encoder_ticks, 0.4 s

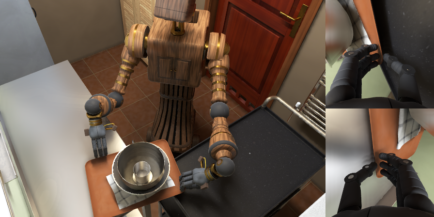R joints 40 13 99 27 -100 -21, 707 -263 46, 60 22 -77, 65 42 63, 4, tips 0 -15 143, 23 7 146, 0 7 146, -23 7 146. L joints 69 6 36 43 -97 -78, 782 160 26, 14 -64 -76, -10 75 -65, 7, tips 0 17 144, 23 -14 147, 0 -8 145, -23 -10 144. Torso joints 606. Camera 1288 154 1180, -62 -12 -77, -19 98 0
2500,2201,3172,2353,915,1804,4,0,-15,143,23,7,146,0,7,146,-23,7,146,2834,2120,2463,2540,939,1160,7,0,17,144,23,-14,147,0,-8,145,-23,-10,144,606

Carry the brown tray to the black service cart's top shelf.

2605,2266,3000,2515,871,1668,32,0,-26,145,23,24,146,0,23,146,-23,23,147,2840,2116,2447,2536,947,1155,20,0,20,145,23,-18,147,0,-17,146,-23,-17,146,606
